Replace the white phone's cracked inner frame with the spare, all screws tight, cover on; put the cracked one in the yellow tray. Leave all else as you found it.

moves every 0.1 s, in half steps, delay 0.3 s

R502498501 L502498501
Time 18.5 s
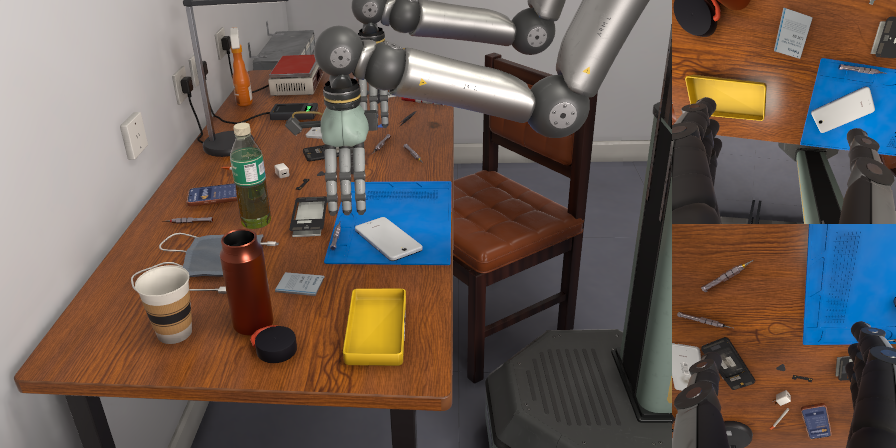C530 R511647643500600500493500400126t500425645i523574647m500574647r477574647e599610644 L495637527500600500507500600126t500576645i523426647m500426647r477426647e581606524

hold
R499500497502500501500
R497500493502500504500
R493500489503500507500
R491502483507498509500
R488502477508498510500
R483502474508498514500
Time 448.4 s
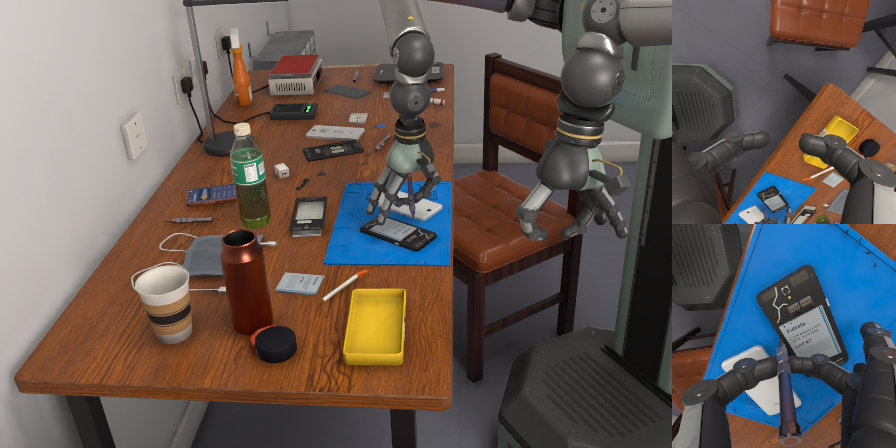C530 R525673573498600505409500458005t500487629i523581644m500510631r477581644e523572637 L568635470484598493409482461026t500523629i523398629m500479631r477398629e645553444

R503502499498426499500e502490497
R504502498500394500500
R505502499500380500500
R505502499498378499500e505482503
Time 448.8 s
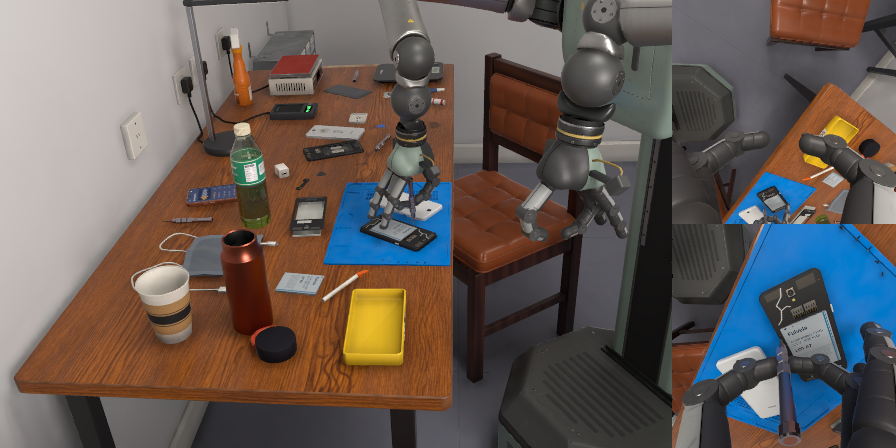C530 R525674573497600503422500437005t500487629i523581644m500510631r477581644e523571637 L568635470484598493409482461026t500523629i523398629m500479631r477398629e645553444

R504502500498380499500
R505502503500380500500
R505502503500380500500e503488507
R505502503500380500500
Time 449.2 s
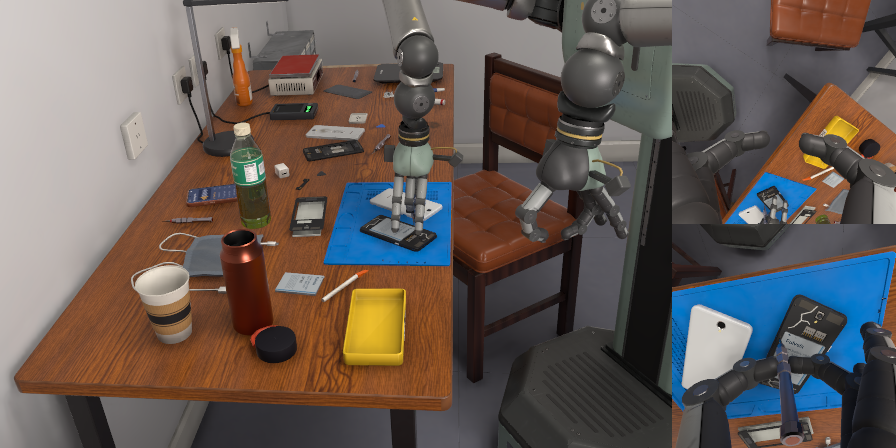C530 R525674572495600500500500400005t500487629i523581644m500510631r477581644e524568637 L568635470484598493409483461026t500523629i523398629m500479631r477398629e645553444

R507502504500380500500e504486505
R506502506498382499500e505484503
R503502507498380499500e506482501
R503502507500378500500
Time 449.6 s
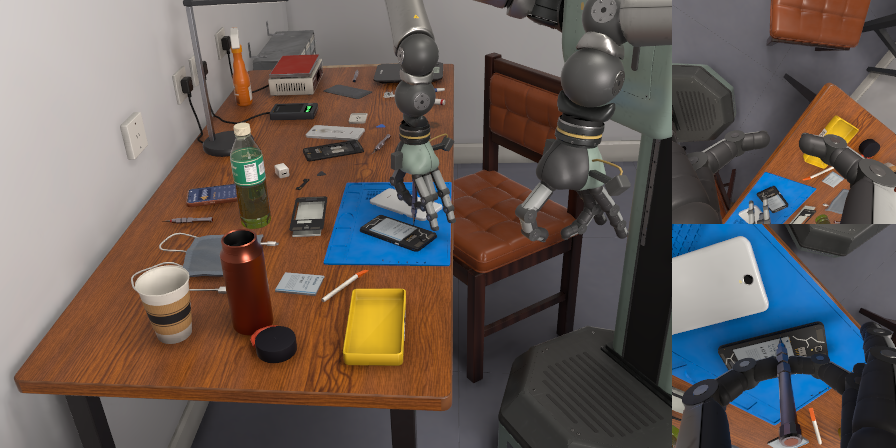C530 R527674572497600496584500446005t500487629i523581644m500510631r477581644e525564639 L568635470484598493409482461026t500523629i523398629m500479631r477398629e645553444

R503502507500380500500
R501502505500380500500
R501502505498380499500e500502493
R500502507500380500500e495518501
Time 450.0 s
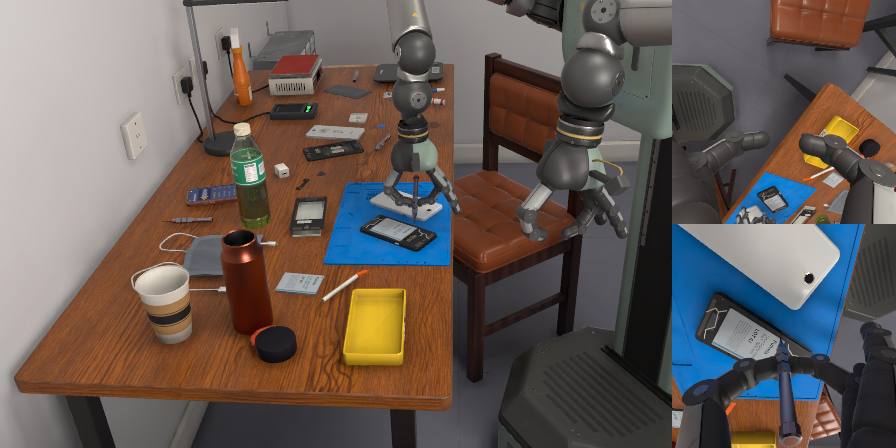C530 R527674573501600496598500521005t500487629i523581644m500510631r477581644e527561639 L568635470484598493409482461026t500523629i523398629m500479631r477398629e645553444

R499502506500380500500e492524502
R497502505498380499500e494518499
R498502503499380497500e495510488
R498502503500380500500e495510488
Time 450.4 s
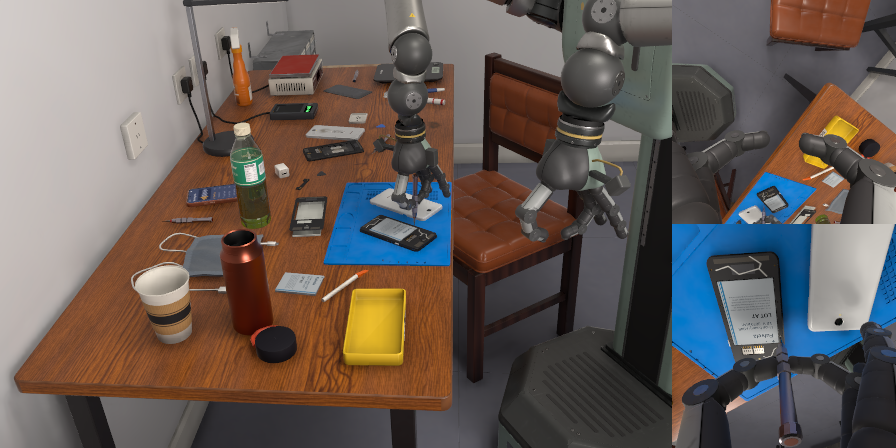C530 R527674574503600498545500589005t500487629i523581644m500510631r477581644e526562639 L568635470484598493409483461026t500523629i523398629m500479631r477398629e645553444

R499502502500378500500
R499502502500380500500e498504485
R497502501500380500500
R498502499500380500500
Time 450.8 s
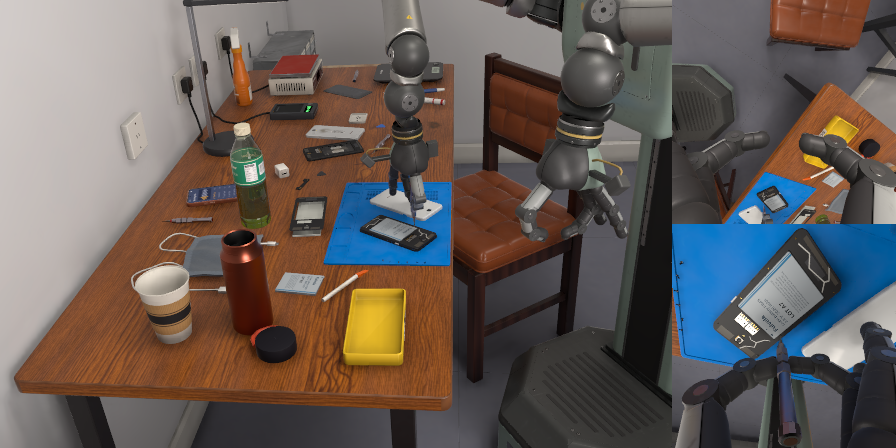C530 R526674574504600502459500591005t500487629i523581644m500510631r477581644e526563637 L568635470484598493409482461026t500523629i523398629m500479631r477398629e645553444

R498502499500380500500
R500502500498406499500
R502502501500454500500
hold
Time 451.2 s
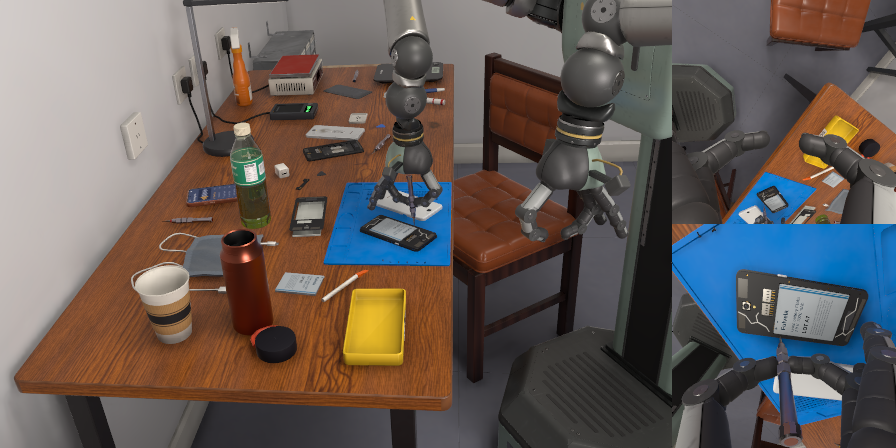C530 R525674574501600505403500525005t500487629i523581644m500510631r477581644e526561633 L568635470484598493409482461026t500523629i523398629m500479631r477398629e645553444

R501502503
hold
R501498503
R501488503
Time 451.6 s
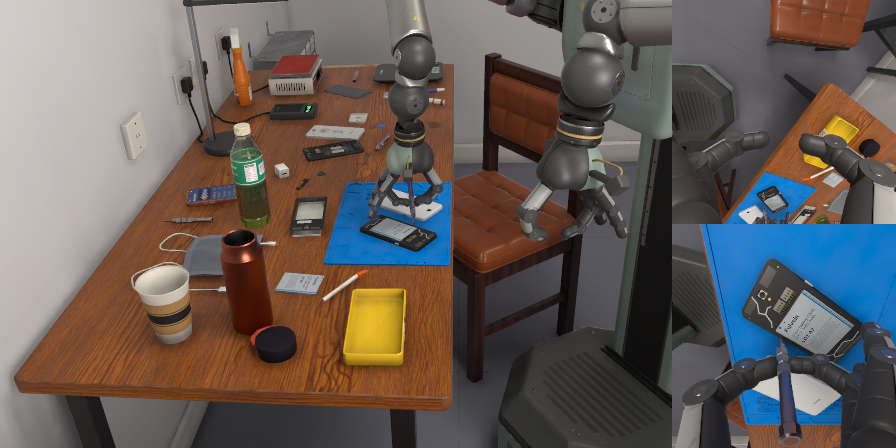C530 R525674574500600505400499505005t500487629i523581644m500510631r477581644e527560632 L568635470484598493409482461026t500523629i523398629m500479631r477398629e645553444

R502486501500526500500
R503490502500574500500
R504496505500606500500
R504498505500616500500e492522521
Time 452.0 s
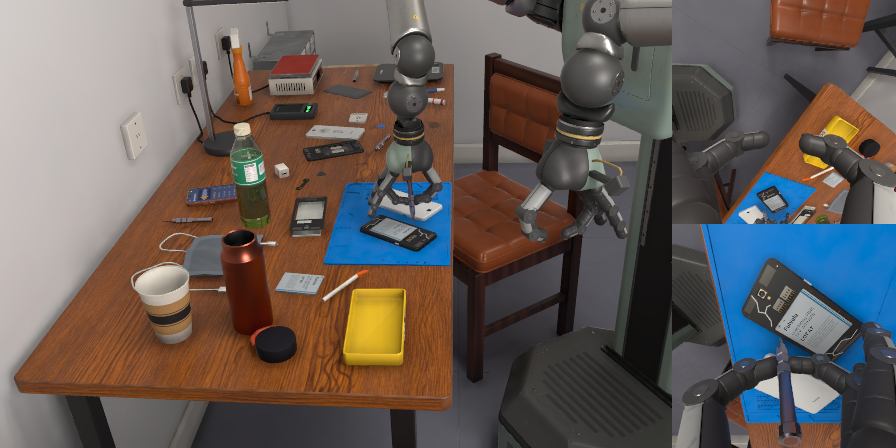C530 R525672574501600505402500520005t500487629i523581644m500510631r477581644e527560633 L568635470484598493409483461026t500523629i523398629m500479631r477398629e645553444

R504500505500618500500
R505500503500620500500
R505498503500618500500e497522521
R506498501502618501500
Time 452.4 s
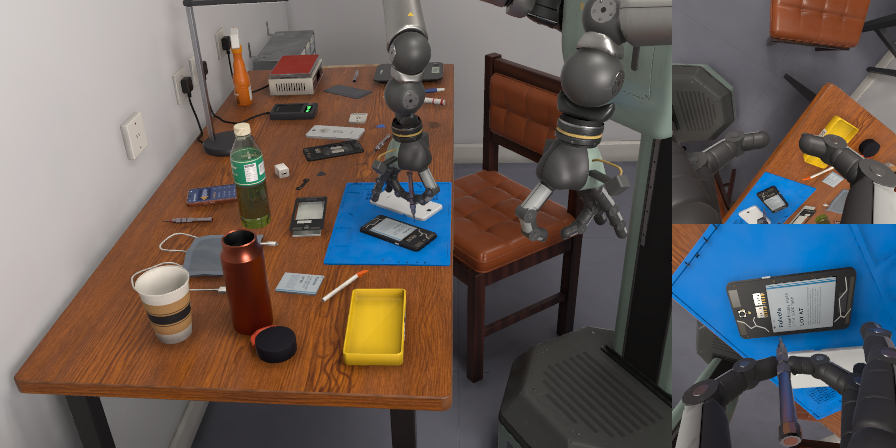C530 R526672574504600503443500582005t500487629i523581644m500510631r477581644e525564638 L568635470484598493409482461026t500523629i523398629m500479631r477398629e645553444

R507498500502618501500
R505500499500620500500
R504500498500618500500e497516512
R504500498502620501500
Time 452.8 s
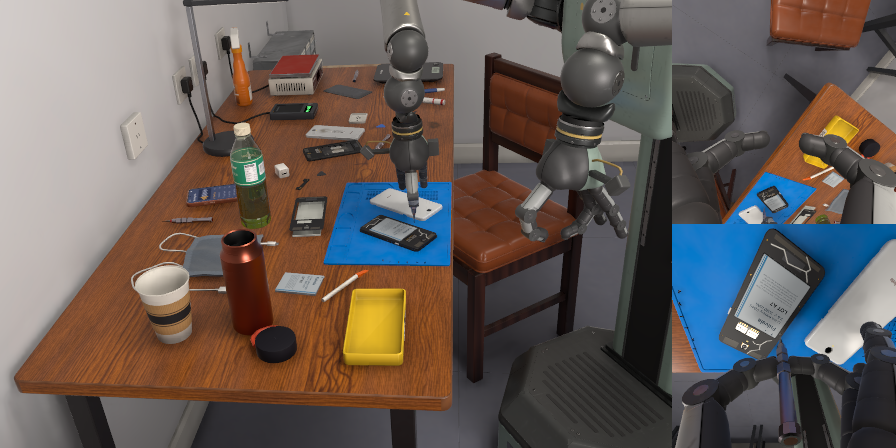C530 R527672574504600498539500592005t500487629i523581644m500510631r477581644e525569642 L568635470484598493409482461026t500523629i523398629m500479631r477398629e645553444

R502498497502620501500
R502498497500618500500
R501498498500618500500e498512499
R501500498500618500500
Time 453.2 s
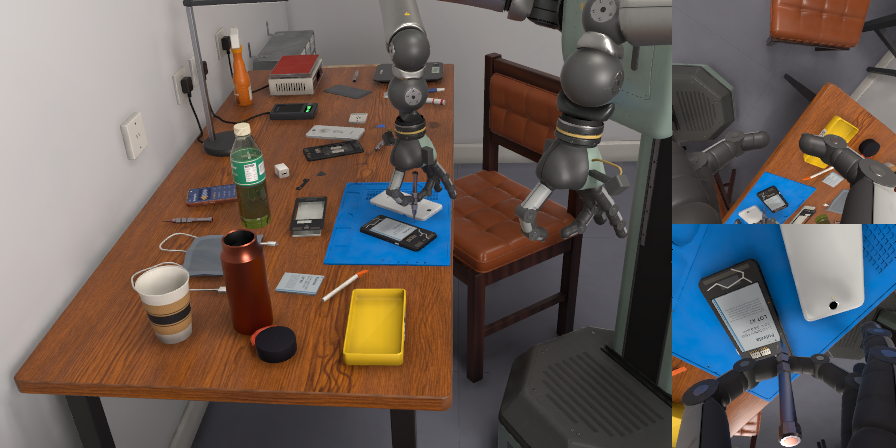C530 R527672573502600496592500538005t500487629i523581644m500510631r477581644e524573645 L568635470484598493409482461026t500523629i523398629m500479631r477398629e645553444

R499500497502618501500e499492483
R498498499502618501500e500484481
R497496498502618501500e500486481
R498498499500618500500e500488484
